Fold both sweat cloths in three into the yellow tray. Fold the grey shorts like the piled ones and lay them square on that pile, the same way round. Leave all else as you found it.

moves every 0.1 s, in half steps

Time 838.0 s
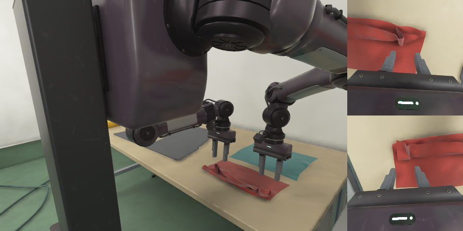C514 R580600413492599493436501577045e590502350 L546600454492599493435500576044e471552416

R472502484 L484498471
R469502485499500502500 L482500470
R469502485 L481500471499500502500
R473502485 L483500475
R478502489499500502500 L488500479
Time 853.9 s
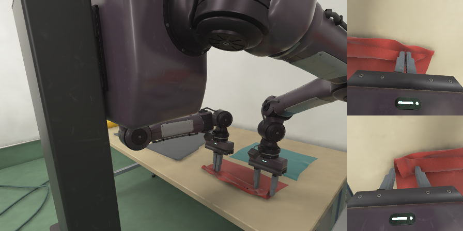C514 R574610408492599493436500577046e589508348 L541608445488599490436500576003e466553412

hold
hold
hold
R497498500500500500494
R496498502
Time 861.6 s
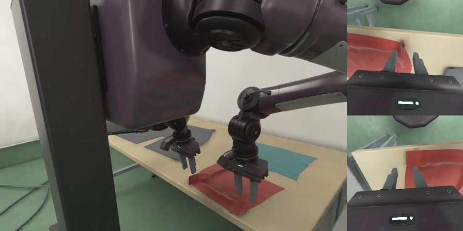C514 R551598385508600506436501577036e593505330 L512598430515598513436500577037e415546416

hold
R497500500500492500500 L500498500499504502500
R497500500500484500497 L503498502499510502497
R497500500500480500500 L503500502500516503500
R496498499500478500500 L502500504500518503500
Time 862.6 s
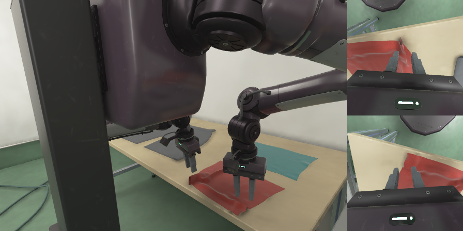C514 R550598386506600506413502549029e594504331 L514597432513599508459498591030e422549404

R494500501497468500496 L505500506499526504500
R494502501497466500500 L505500506499526504500
R494502501497466500497 L505500506499526504496
R494502501497466500500 L505502506499526504500
R494502501497466500500 L504502508501524506500
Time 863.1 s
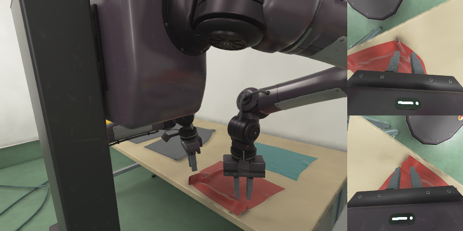C514 R549599387503600504402502518022e594503333 L516598434510599504483497599026e431550397

R497500500500478500500 L504500505500514503500
hold
L497498500500502500500e492500507
R496500499500490500497 L499500502502510501497e495502506
R494502501497476500500 L502502504500518503500
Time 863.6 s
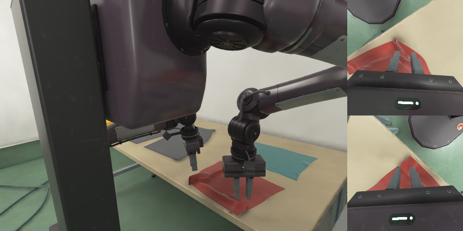C514 R548599387502600505400502505022e594502334 L517598435509600504493497600026e432551397

R494502501497478500500 L504502505500516503500e513504499
L502500504499508502500e497500508
R498500499500498500500 Le486498512
L497498498
R498500499500496500500 L498498499500502500500e491500513
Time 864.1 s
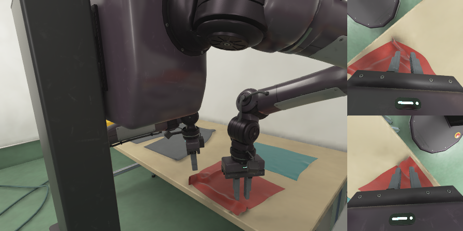C514 R548599387502600504400502495019e594502335 L517598436508600503501497600023e432551398

R497502500500482500500 L500500503502512501500e501502508
R496504502498470499496e501492516 L504504505500522503497e515504503
R494504501497468500500 L507504508499526504500
R494504501497466500494 L504504508499526504500
R496504499498468499500 L504504508499524504500
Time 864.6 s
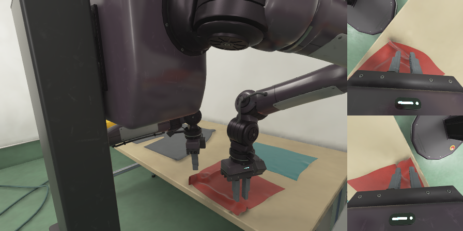C514 R547601387501600502405501470019e594501337 L519599438505600501520498598020e435552399

R494504501498470499500 L504504505499522504497
R494504501497470500500 L504504505500522503500
R494504501497472500497 L502504507500520503500
R497504500498476499500 L502504507499518504500
R497504500500478500500 L504502505500518503500
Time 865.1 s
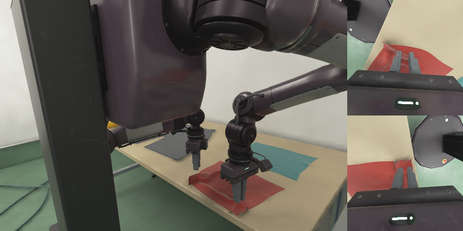C514 R546602388501600500416501446010e593501341 L520601439501600500539499592017e440553400

R497504500499480502500e499494512 L502502504500516503500
R496504499499484502500 L500504503499512502497
R496508499500490500500 L500510503
R498514499 L500516500500502500500
R498520499 L498522499
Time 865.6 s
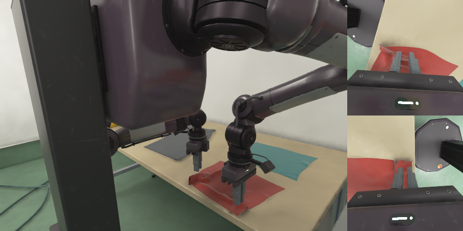C514 R546605388500600500424500436010e593501342 L521603440500600500547500588017e442553401

R498522499 L498526499
R498522499 L498528499
R498522499 L498526499
R498520499 L497524498
R498514499 L498518499
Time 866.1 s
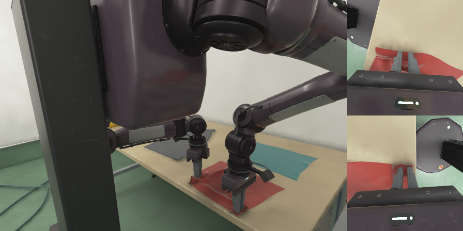C514 R546611388500600500423500436010e592504342 L521611440500600500547500588014e440554405

R498508499500500500497 L498510499
R498502499
L494506501500504500500
R500500497 L493506502500510500500
R501500496500500500505 L490506503502514501500
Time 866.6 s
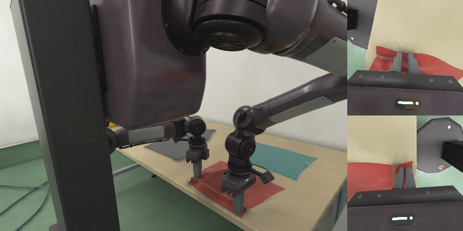C514 R546612388500600500423500436004e592504342 L521611440500600500551500586014e440554405

R500500493 L486506505502516501500
R500500493 L484506505500518500500
R500500493 L484506505500518500500
R500500493 L484506505502520501500
R502500494 L484506505500520503500
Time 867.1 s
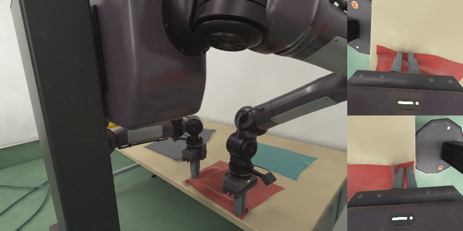C514 R546612386500600500424500436008e592504341 L518611442501600500564500577013e439553404

R502500494 L484506505499520502500
R502500494 L485506507500520500500
R499500494 L485506507502518501500
R499500494 L485506507502516501500
L486506505502514501500
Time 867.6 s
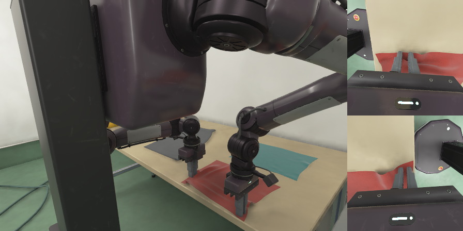C514 R547612385500600500423500436008e592504339 L516611443500600500576500565013e439553402

R500500497 L488506503502512501500
R500500497
hold
hold
L493504502
R498496499 L494496501
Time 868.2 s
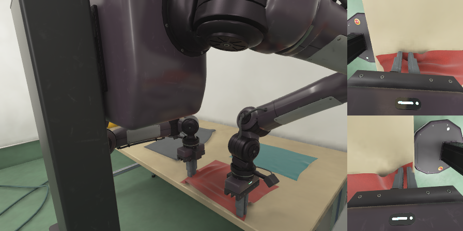C514 R547612384500600500423500436008e593504339 L515611444500600500579500561013e439553402

R498490499 L496488499
R499486502 L500480497
R500486500500500500505 L498478496500500500503
R498492499 L496484492500498500500
L492492487500496500500
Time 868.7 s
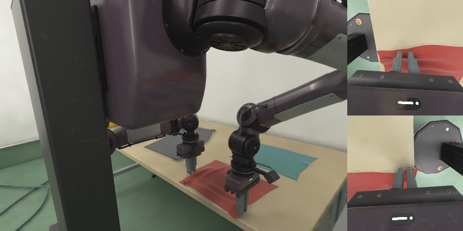C514 R547609384500600500423500436008e593503339 L514608443500600500579500561014e440553399

R497498498 L490494483500494500500
R500498497500500500508 L490494480500492500506
R500500497 L487496478500492500500
R497500498501500498504 L487498478500492500500
R497500498 L487502478500490500500
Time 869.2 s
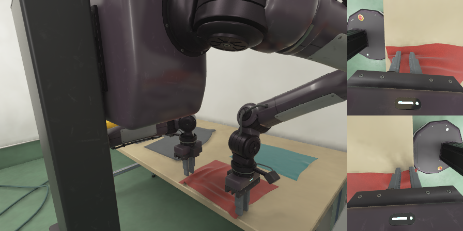C514 R547609384500600500423500436020e593503338 L511606438500600500575500566020e435552397

R500498497 L487504478500490500504
R500498497e500494503 L487506478500492500500
R500500497500500500504 L488508479500494500500
L489510482500494500500
R498500496 L491508486498494499500
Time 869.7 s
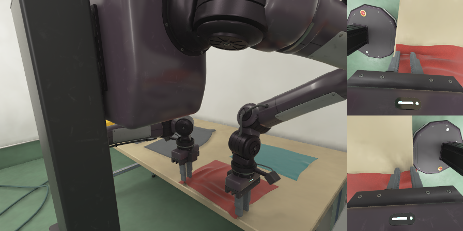C514 R547609383500600500423500436024e593502338 L508608432499600500569500572024e428550398

hold
L498500496
hold
hold
R508494509 L508496509
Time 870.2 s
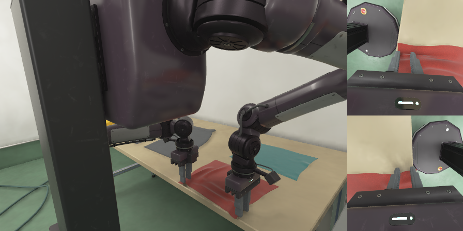C514 R547609383500600500423500436024e593502338 L508609431500600500568500573024e428550398

R517490517 L517492520500502500500
R525488523 L524488528
R527488527 L529486529500502500500
R532486531 L531486532500504500500
R534486532 L533488536
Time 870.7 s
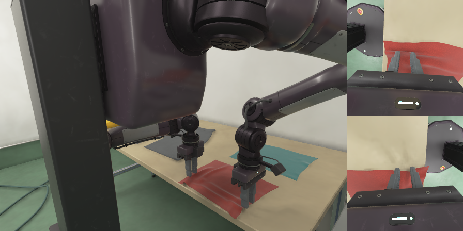C514 R553607389500600500423500436024e594499339 L514606437500600499570501572024e438552398

R536486536 L536488539503502500500
R537488537e500482520 L536488542503504500500
R539492538 L538492543500504500500
R539496538 L540496544500504500500
R542500538 L540498544500504500500
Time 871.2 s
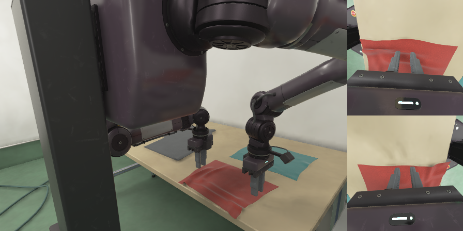C514 R566604400500600500423500436024e594496343 L526604450499600500572501569024e452554405

R540502540 L538502543501504498500
R539504538 L539506541501504498500
R538506536 L536508542
R537510534 L535510540500502500500
R534512532 L534512538500504500500
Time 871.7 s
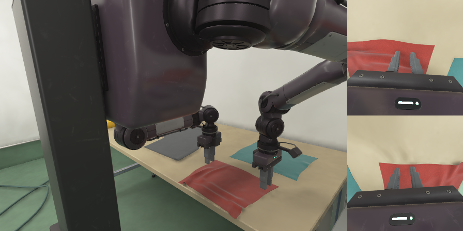C514 R577606410500600500423500436024e592497350 L537606462499600500575501567024e463553416

R530512530 L532512534501504498500
R529510529 L528510530
R525510523 L523510527501502498500
R519508519 L519508521
R510504510 L511504513500502500500
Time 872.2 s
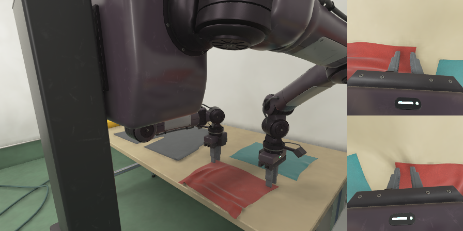C514 R585609418500600500424500436024e589499356 L545610470500600500576500565024e469551426

hold
hold
hold
hold
L498498499
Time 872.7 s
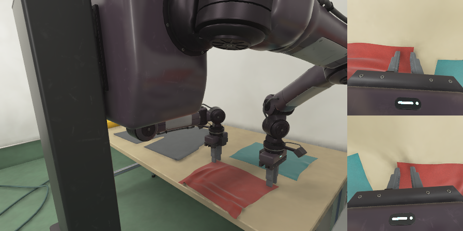C514 R585609418500600500423500436024e589499356 L546610470500600500577500564024e470551426

R500500500 L498500499
R500504500 L498502499
R498506499 L499506502
R500506497 L499506502
R501506498e495500514 L499506502
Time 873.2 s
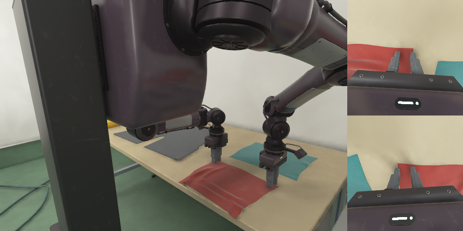C514 R586611418500600500423500436024e588500356 L546611471500600500577500564024e470551427

R500506500 L499506502
R498504499 L499506502
hold
hold
R500502500500500500493 L498506499500500500494
hold
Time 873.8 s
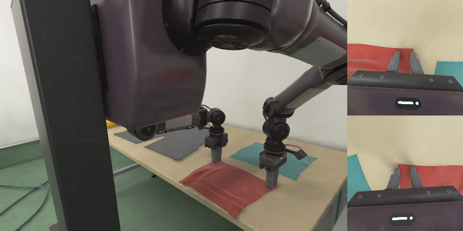C514 R586612418500600500423500436024e588499358 L546611471500600500577500564023e470550428

hold
R500502497500500500504
hold
hold
R500502497498500499496 L497504498500500500495
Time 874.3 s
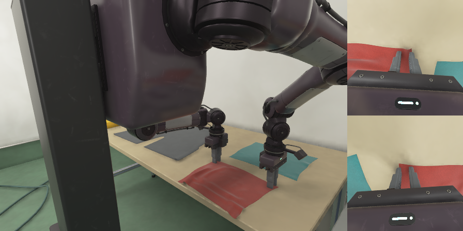C514 R586612418500600500424500436018e588499357 L546611471500600500577500564014e470550428

R501502498 L498504499
R503502500500500500491 L502506501499500502495
R503502502 L502506501
R503502502500502500495 L500506503500500500495
R504502501 L500506503
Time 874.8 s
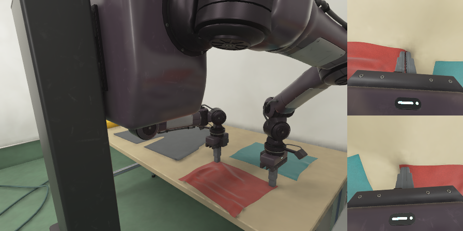C514 R587612419500600500423500436000e587500358 L547611472500600500577500564002e471550429

R504502501 L500506503
R506502502 L502506504
R505502504 L502506504
hold
hold
hold
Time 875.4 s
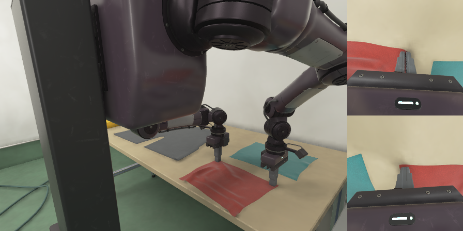C514 R588612420500600500423500436000e587500359 L548611473500600500577500564002e472549430

R500496497
R498490496500500500521
R496490499
R494496498500500500527
R492498497
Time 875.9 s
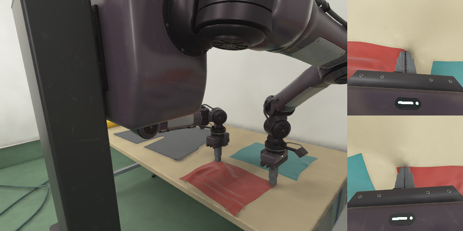C514 R587611420500600500423500436008e588499358 L548611473500600500577500564002e472549430

R491498496500500500532
R492498497
R494500498
hold
hold
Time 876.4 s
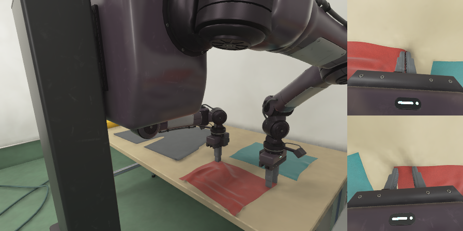C514 R586611419500600500423500436032e588499358 L548611473500600500577500564002e472549430

R498502499
R498506499
R498508499
R498506499
hold
R498504499498500499494
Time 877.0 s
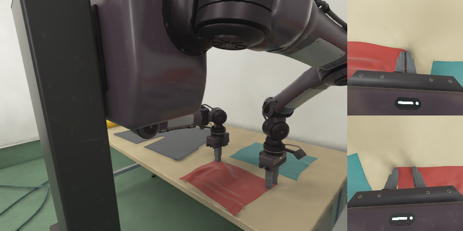C514 R586612419500600500423500436032e587500358 L548611473500600500577500564002e472549430

hold
hold
hold
hold
hold
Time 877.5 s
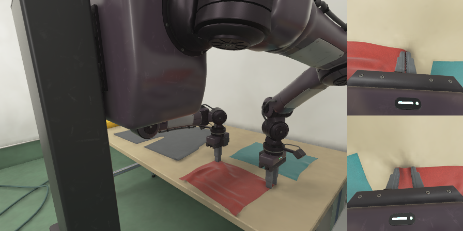C514 R586612419500600499423500436027e587500359 L548611473500600500577500564002e472549430

R498504499500500500497
hold
R500504500500500500495
hold
R500504500500500500496
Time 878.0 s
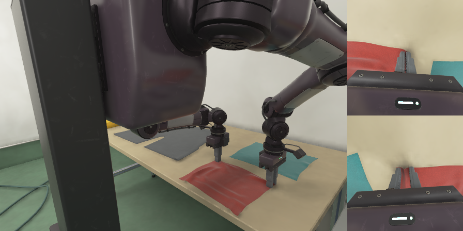C514 R586612420500600500423500436019e587500359 L548611473500600500577500564002e472549430

R502504501
R502504501500500500496
hold
R500504500500500500497
hold
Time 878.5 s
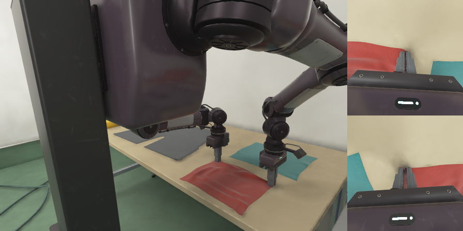C514 R587612420500600500423500436007e587500359 L548611473500600500577500564002e472549430

R500504500500500500495
R502504501
hold
R502504501
hold
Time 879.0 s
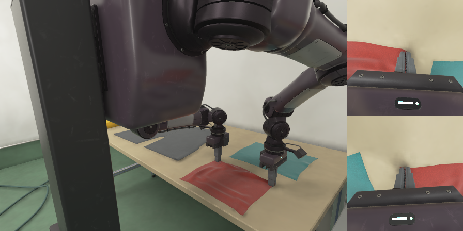C514 R587612421500600500423500436002e587500360 L548611473500600500577500564002e472549430

hold
hold
R501504498
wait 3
R498496496502500497500 L497498498501500498500
R498488496504500495500 L495490496504500495500
R495482496505500494500 L494482495505500494500
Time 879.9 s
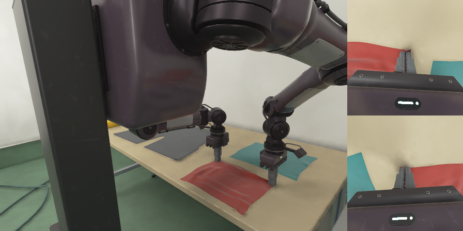C514 R587611421502600501423502436002e588499358 L548611473502600501577498564002e470550429

R492482494506500492500 L492480491506500492500
R493482492506500492500 L490480490508500493500
R492482494508500493500 L490480490508500493500
R490482493509500492500 L490480490507500490500
R490484490508500489500 L488480489507500490500
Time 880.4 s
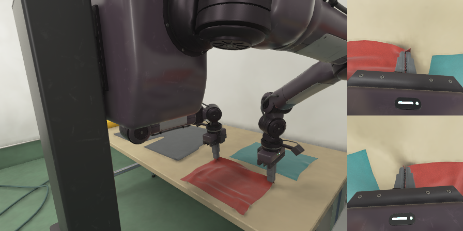C514 R585606419509599508424512436002e591497353 L546605471509599508576488564002e463553425

R488484489508500489500 L485480487509500492500
R487484488508500489500 L483480485510500490500
R484484488510500490500 L481484486508500489500
R483486485510500490500 L479486485508500489500
R482490484508500489500e505492489 L479488482510500490500
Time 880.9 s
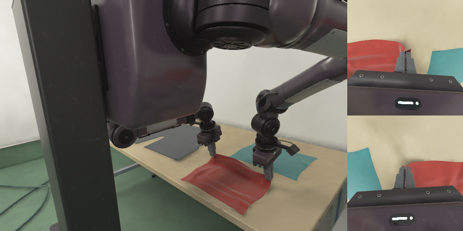C514 R582602416519597516426525438002e593495347 L541601467519597516574475562002e451554423

R482492484508500489500 L479490482511500488500
R481494486511498488500 L479494482509500487500
R481496486511500488500 L477496481508500489500
R482500484508500489500 L478498479510500490500
R482502484508500489500 L478502479511500488500
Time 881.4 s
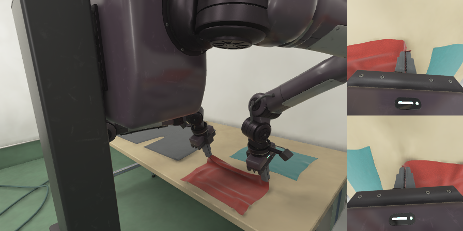C514 R577601412530592524429538441002e594495344 L535599462529592525571462560002e432550430

R482504484511500488500 L479506482509502487500
R483506485511500488500 L480510483508502489500
R485508487510500490500 L482512484508500489500
R487510488508500489500 L483512485508500489500
R488512489508500489500 L486514485510500490500
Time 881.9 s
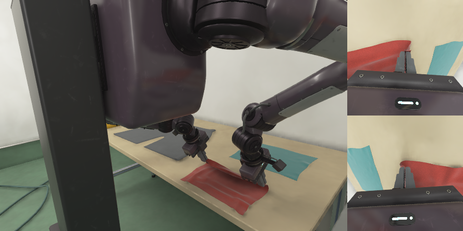C514 R573603409539586532434551445002e594498343 L530602458539586532566449555002e420539446

R488512489510500490500 L487514488510500490500
R489512492509500492500 L487516491507500490500
R490510493508498493500 L490516490507500490500
R493510492506498492500 L492514491508500493500
R495510494506500492500 L492512494508500493500
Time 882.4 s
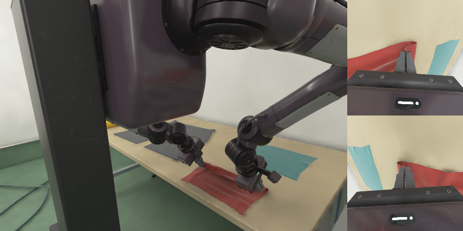C514 R570606407546580539439560448002e592500345 L527606455546580539561440551002e419534453

R496510495506500492500 L494512495506500495500
R498506496506500495500 L496510495505500494500
hold
R500500497
hold
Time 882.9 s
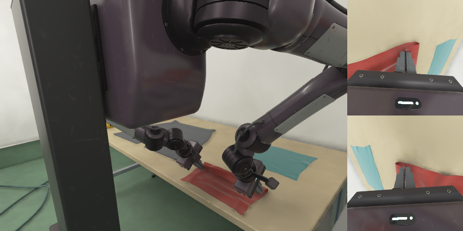C514 R570608407549577541441564451002e591500349 L527608455549577541558436550002e419535453

hold
R498500499
hold
R498502499
hold
R498500499
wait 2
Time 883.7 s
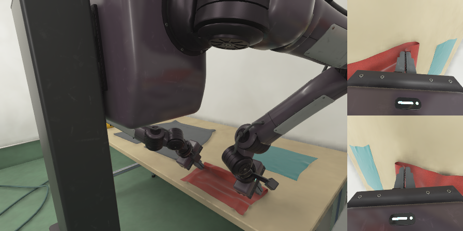C514 R570609407549577541441564451002e591500349 L527608455549577541559436550002e419535453

R502496501500500500510 L500496500502500501507
R503494502500500500514 L503494502502500501514
R505492504 L505494504
R506492502501500498522 L505494504500500500517
R506494502 L503492502
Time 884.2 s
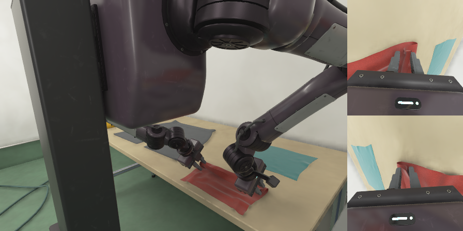C514 R571607408549577541441564451018e592500348 L528607456549577541559436549024e420535453

R503494502 L503492502
hold
hold
R495498494498500503500 L495498494499500502500
R490496490495500506500 L491496488495500504500
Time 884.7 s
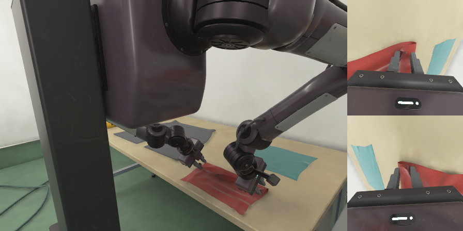C514 R571606408548578540441563450024e592499347 L527607456548578541560437550024e420534453

R483496485494500508500e502504487 L488496486492500507500
R480496483492500507503 L485496484493500510503
R480496483491500508500 L483496483493500510500
R481496481492500511500 L483494480491500508500
R480496480493500510500 L483494480491500508500
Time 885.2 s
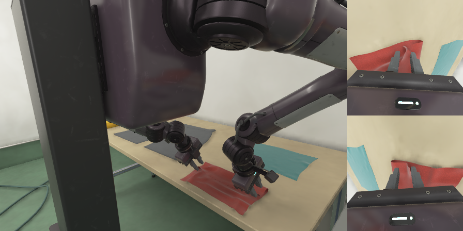C514 R566605403541584535436554446027e593501342 L523605451541584534564446554027e417534452

R480496480491500508500 L481496481493500510500
R479496482491500508500 L483496483493500510500
R482494484493500510500 L483496483491500508500e493506482
R485496487494502508500 L485496484494500508500
R488496489494502505500 L489496487495500506500
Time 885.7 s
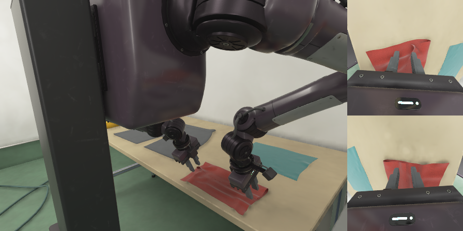C514 R561605399534590528431545443027e593504338 L519604447534589529569455557027e414534449

R492498491 L493498492
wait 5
R500498497
hold
hold
hold
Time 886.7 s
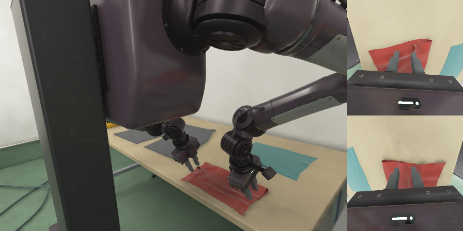C514 R560604399534590527431543442027e593504338 L519604447533590528569456558027e413535447

R496500495496500505500 L498500493496498505500
R492502491494502508500 L494504488492498507500
R487506488493504510500 L489506485490498510500
R482506487491504513500 L486506485489496512503
R481506486489504515500 L485506484488496513500
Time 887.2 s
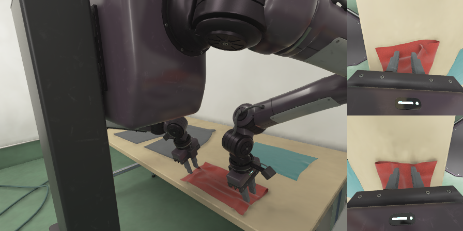C514 R557606396526595520426533441027e592505338 L516606444525595521571467563027e413540436

R482506484488506516500 L484506481487496515500
R480508483488506516500 L484506481487496515500
R482506484488506516503 L484508481487496515500
R480506483488506516500 L484508481487494515500
R482506484488504516500e497500508 L484506481487494515500
